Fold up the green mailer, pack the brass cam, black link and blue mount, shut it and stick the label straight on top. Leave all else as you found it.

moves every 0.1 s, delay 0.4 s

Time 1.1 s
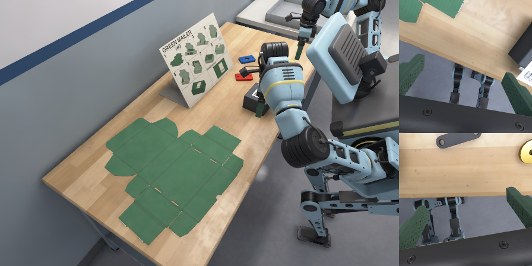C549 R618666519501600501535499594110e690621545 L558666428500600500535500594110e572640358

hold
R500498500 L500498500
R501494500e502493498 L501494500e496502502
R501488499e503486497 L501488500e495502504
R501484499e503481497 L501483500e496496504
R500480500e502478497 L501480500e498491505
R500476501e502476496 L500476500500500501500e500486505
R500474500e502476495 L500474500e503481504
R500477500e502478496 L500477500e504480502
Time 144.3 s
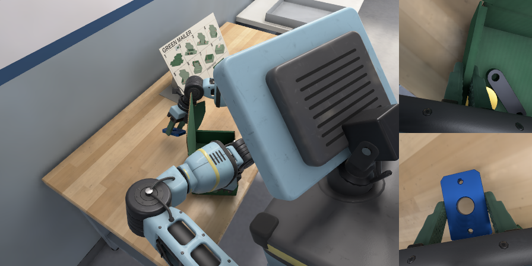C549 R475694424460591487563538568054e572643418 L511701361466594502505500600009e472633313

L487500497500506500500
L484500497500507500500
L482500497500509500500
L479500497500510500500
L477500498500510500500
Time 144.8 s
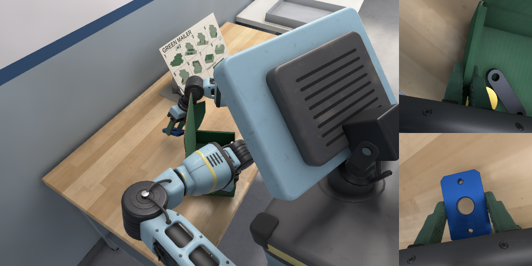C549 R475694424459590487563538568054e573644418 L508701360466594504511500599009e469632310

L476500499500511500500
L475500500500512500500e488492481
L474500501500512500500
L474500503500512500500
L475500504500512500500
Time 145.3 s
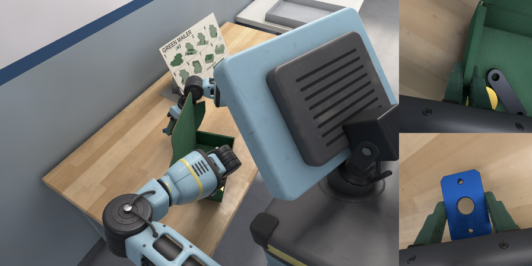C549 R475694424460591487563537568054e572643418 L496701359467594510530500595009e462631300

L475500505500511500500
L477500505500510500500
L479500506500510500500
L482500506500509500500
L485500506500507500500e498496495
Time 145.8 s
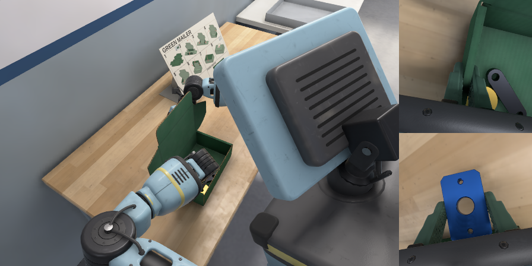C549 R475694424460591486563538568054e572644418 L482701360471594518551500586009e456628290

L487500506500506500500
L490500505500505500500
L494500503500504500500
L498500502
hold
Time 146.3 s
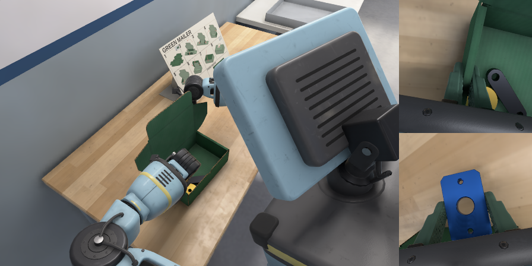C549 R475694424460590485562539568054e572644418 L473701363474594522564500577009e454627286

hold
L501500501500500500510
L501500501500500500505
hold
hold
L501493499
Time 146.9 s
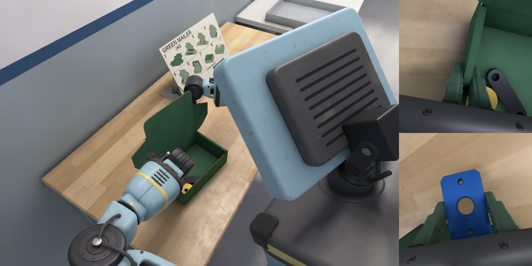C549 R475694424460590485562539568054e572644418 L471701364474594522567501575009e454627285

L503481497
L505473498501500499500
L506473502502501499500
L509479510504502498500e501489500
L514485520508503496500
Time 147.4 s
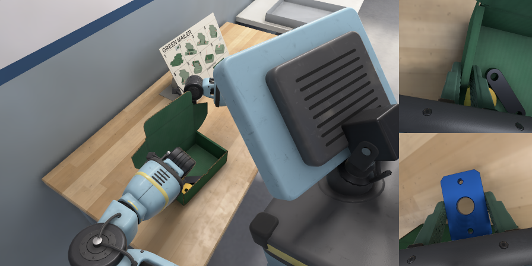C549 R475694424460590485562539568054e572644418 L472697364474594523567500574014e454625285

L517493527509504495500
L520499533511505494500
L520504534511505495500e505513515
L519508531509504496500e507511517
L518512528506502497500
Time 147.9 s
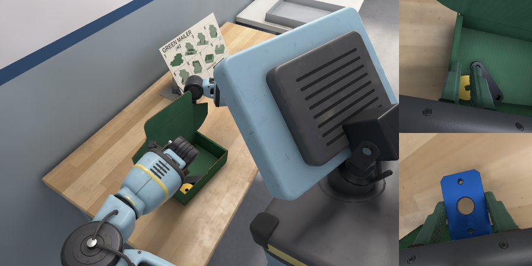C549 R475694424460591485562538568054e572644418 L478687371481592533570489571014e455622286

L516514524
L515517521
L515517520
L515517520
L513516519e514509520
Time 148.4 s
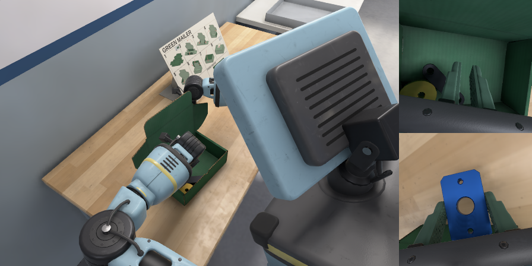C549 R475694424460591485562538568054e572643418 L488692388489588546572475565014e459630296

L510515518e513507517
L507512517
L504510515
L501510514
L500509514
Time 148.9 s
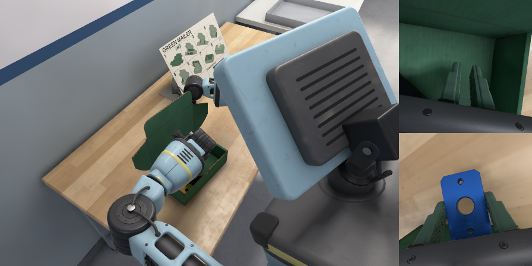C549 R475694424460591485563538568054e572644418 L496701399489588546572475565014e467636307

L500508514
L500508511501501500500
L500508507
L499506503
hold
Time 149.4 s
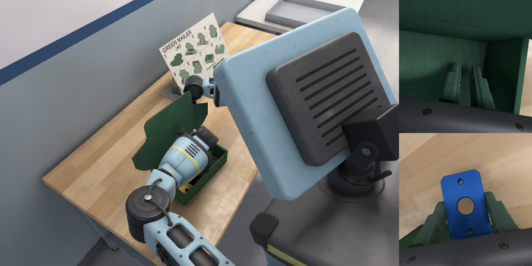C549 R475694424460591485563538568054e572644418 L497706406489588546572475565014e473640313

hold
L500504502
L500505502
R499498501 L499507502
R499496501 L499508502
R499493501 L499509503
R499491500 L500510503
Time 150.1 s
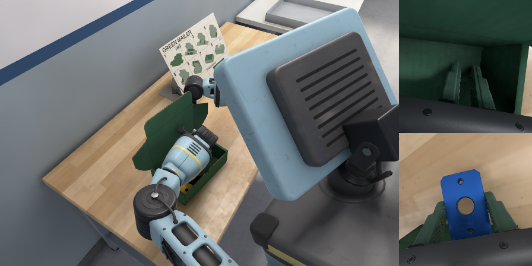C549 R475694424460590485562539568054e572644418 L497709409489588546573475564014e475642315

R500489500
R500488500 L500511501
hold
R501490500 L501512500
hold
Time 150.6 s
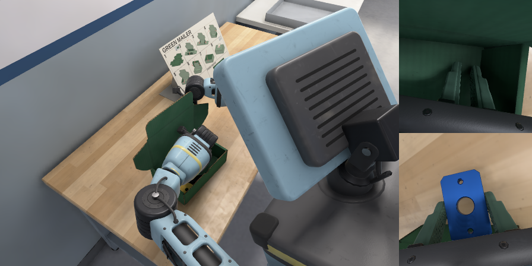C549 R475693424457589486561540569054e574644419 L497709409489588547573475564014e475642315

hold
L501514500
L501516500
R502492501 L501517500
R502490501 L501518500
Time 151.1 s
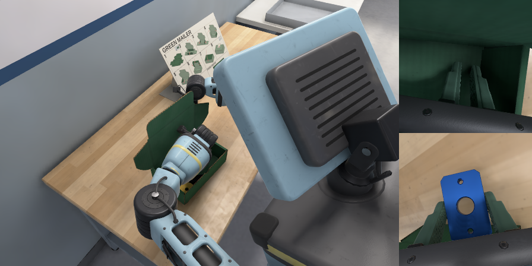C549 R474692424455588486560541568054e574644419 L496708410488587547573475564014e475641315

R503489500 L501519500
R503488500 L501520500
R503487501 L501521500
R503487501
R503488500
L501520500
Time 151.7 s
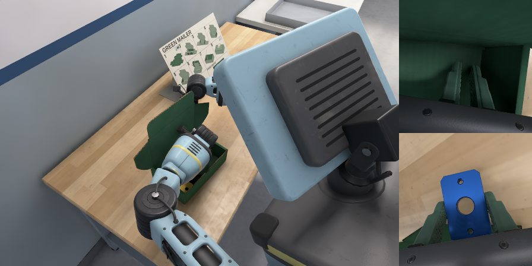C549 R474691424454588487560541569054e575644420 L496708410488587548573475564013e475642315

hold
R502491501
hold
hold
hold
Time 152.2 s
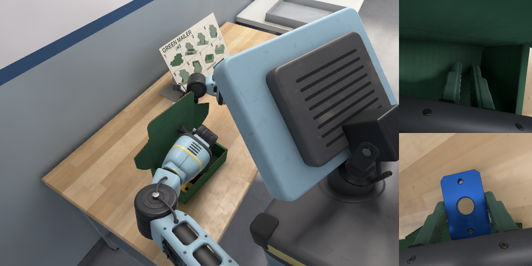C549 R474690424455588486560541569054e575643420 L496708410488587547573475564013e475642315

R502488500
R502485500
R503483501
R503483501
R502482501
R504474502
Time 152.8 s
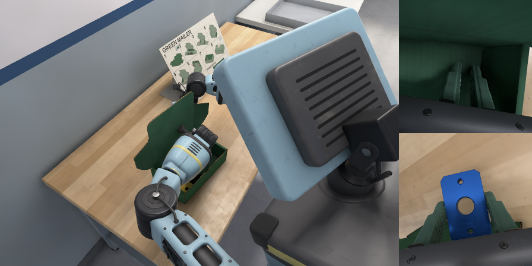C549 R474688424454588486560542569054e575643420 L496708410488587548573475564013e475642315

R504474502
R502490501
hold
R500503503
hold
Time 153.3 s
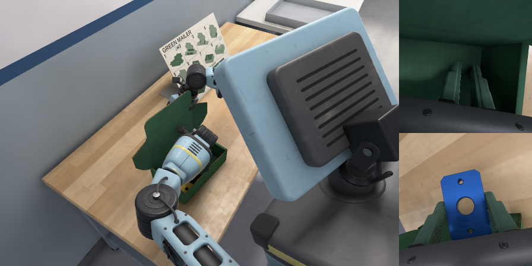C549 R475678423458590486562539568054e573637419 L496709410488587548573475564014e476642315

hold
R504497509 L501514500
R507491515 L502511499e501501501
R510488517 L502508499
R510497516 L502506498
R513498520e512497506 L502505498
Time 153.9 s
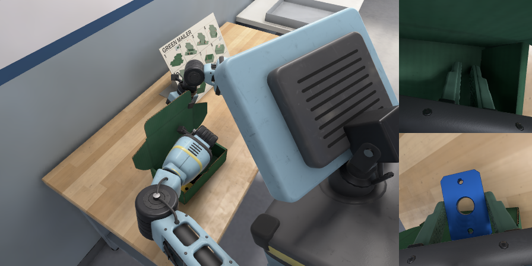C549 R476678424460591486563538568054e573636420 L496709410488587548573475564013e475642315

R519496525e516495509
R525494530e521497510
R529498532e522500510
R530498534e522498510
R531499535
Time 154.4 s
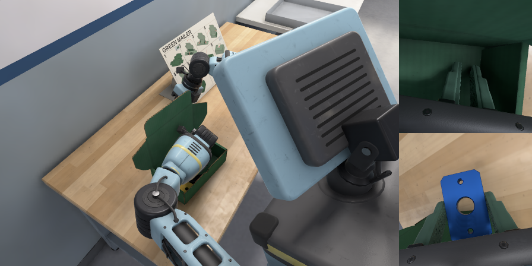C549 R482674434460590486563538568054e579634423 L496709410489587547573475564014e475641315

R531498536
R530499535
R531500534
R529499533
R518499520
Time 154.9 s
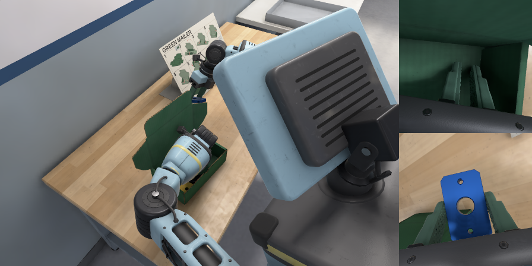C549 R499673452459590486562538568054e591634428 L496709410489587548573475564014e475641315

R505500506
hold
R499500500
R502500499 L502504497499500499487
R513499491503500499500e523498505 L502500493
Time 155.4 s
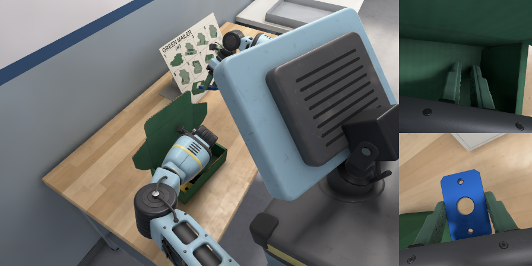C549 R512672466459590486562538568054e596634429 L496709410489587548573475564014e475641315

R525499483506500498500e540498508 L502495490
R532498478507500498500e548499506 L500488488
R537500474508500497500e547497504 L498484484499499500500
R537500471509499496500 L496482479497499499500
R533500469508499496500 L493481473496499499500
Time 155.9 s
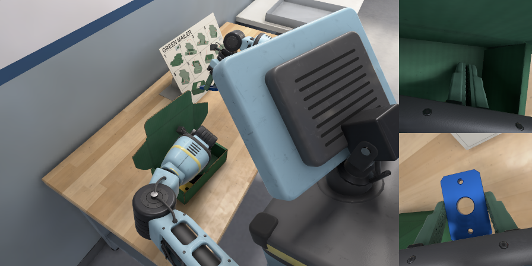C549 R518672462461592491563534570054e606633431 L497708407489588547573475564000e474640313

R523501467508500496500 L491480467495498499500
R508504465508500496500 L489478462493498498500
R493505463507499497500 L488478459493498498500e482479473
R480506462506499498500 L487479459493498498500e484478472
R473507461505500498500 L485481458493498498500
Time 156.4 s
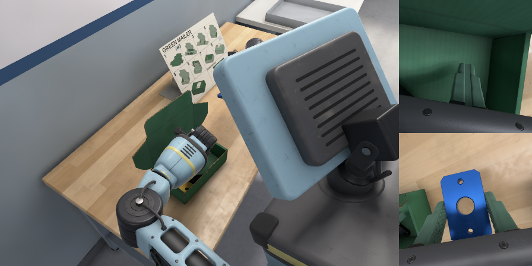C549 R534673447467594504565520574054e627632431 L494699396489590543571477566000e465633305

R470507460505500498500 L483485457493498499500
R470508461505500498500 L481490456494499499500
R470505464504500499500e456499495 L480494457495499499500
R470504466502500499500e457498493 L479496456495499499500e490493460
R470503469e458500490 L478496456495499500500
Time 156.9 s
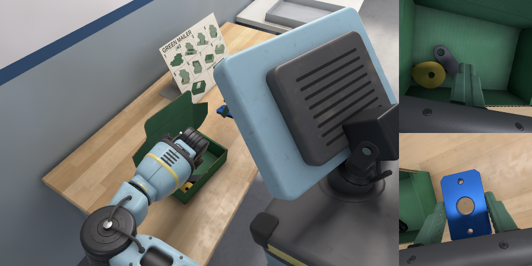C549 R526677426472595515565507576054e613633432 L487687374491594532568483571000e455624288

R470503471e461501488 L481497463495499500500
R470502472e463501487 L491499481
R475501477 L498500496
R487501488
hold
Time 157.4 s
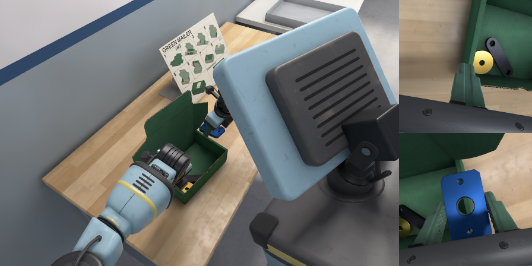C549 R507679407475595521565501576054e590633428 L475684348491597522567489574000e450620266

hold
hold
hold
hold
L499501500
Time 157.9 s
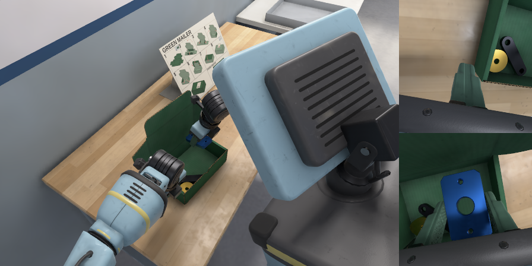C549 R500680401475595521565501576054e582634424 L474683347491597521567490574000e450620266

hold
hold
R499518501
R498536502
R498541502 L500500500
R498536502e499516497
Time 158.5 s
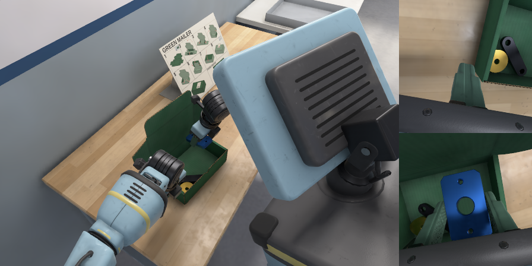C549 R500680401475595520565501576054e582634425 L474684347491597521567490574000e450621266

R499532500e499513497
R499527500e499512497
R499520500
R500514500
R500510500501500500500
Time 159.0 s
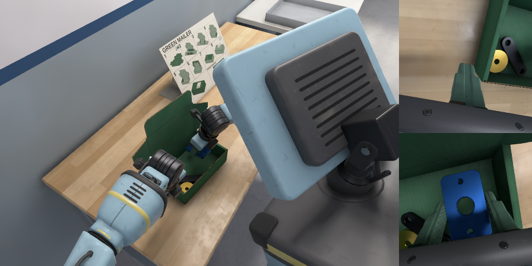C549 R499701402475595521565501576054e582643423 L474684347491597521567490574000e450620265

R500509500
R500505500
hold
hold
R500505500
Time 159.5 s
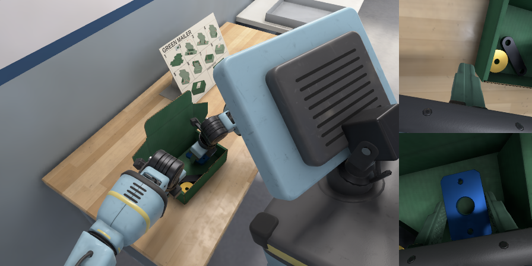C549 R499707402474594522565500576054e581647422 L474684347491597521567490574000e450620266

R500507500
hold
R500503500
hold
hold
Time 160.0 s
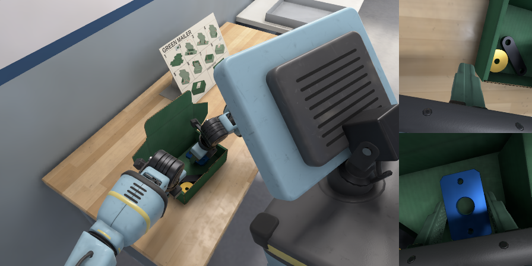C549 R499709402474594522565500576054e581648422 L474684347491597521567490574000e450621266

R500503500499500500511
hold
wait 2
R502496502
R502484502
R501472501
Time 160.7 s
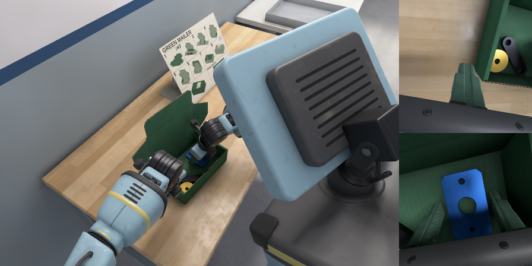C549 R499709401474594522565500576064e581648422 L474684347491597521567490574000e450621265

R503467500e503482505
R505466500e504480505
R507466502501500501500e506482505
R511473506e511486507
R516482513
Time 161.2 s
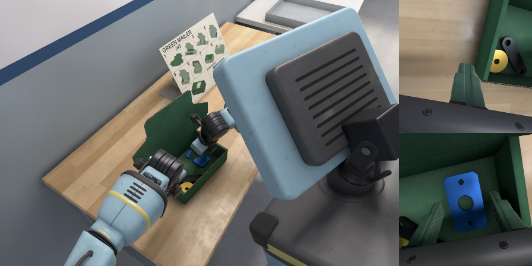C549 R500699402474594521565501576065e582643424 L474684347491597521567490574000e450620266

R517493516 L505501508499500499500
R516503517 L514503522497500498500
R512513515 L520507530495500497500
R506521511 L520508531495500497500
R502526506 L517511526496500498500
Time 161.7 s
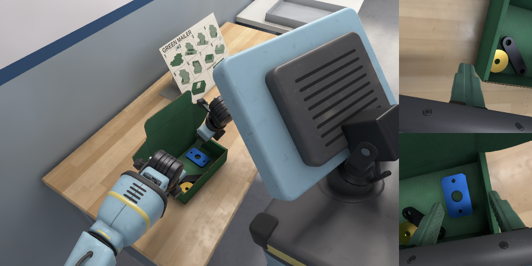C549 R507686406473594522565501576065e590637427 L475684348492597521566490574000e450621267

R500529503 L514517519497500498500e510505528
R499522502 L510522513e507509519
R499510501 L506526509e504514511
L504529505
L503528504
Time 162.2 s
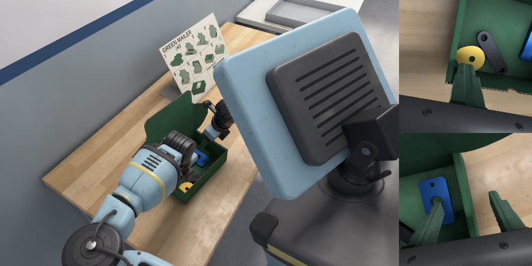C549 R510698411474594522565501576065e595643428 L485690363496599512566493575000e455624287

L502523503
L501511501
hold
hold
hold
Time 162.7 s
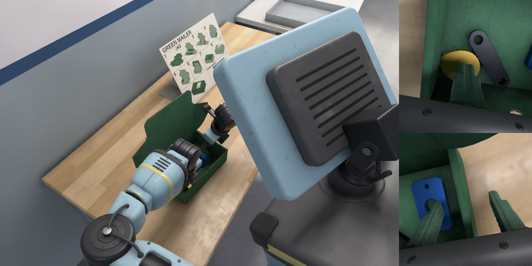C549 R510700412473594522565501576065e595644428 L487705366497599512566493575000e457632292

hold
hold
L500499501
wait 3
R500500500500500500460
R500500500500500500460
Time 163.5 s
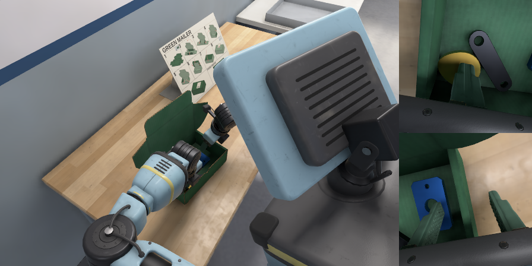C549 R510700412473594522565501576065e595644428 L487705366497599512566493575000e457632292

R500500500500500500460
R500500500500500500460
R500500500500500500468
hold
hold
hold
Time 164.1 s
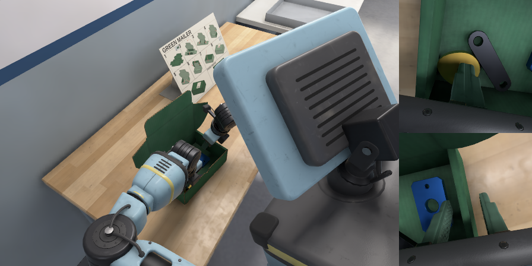C549 R510700412473594522565501576025e595644428 L487705366497599512566493575000e457632292

L500502500
L500507500
L500510500
L500509500
L500507500
hold
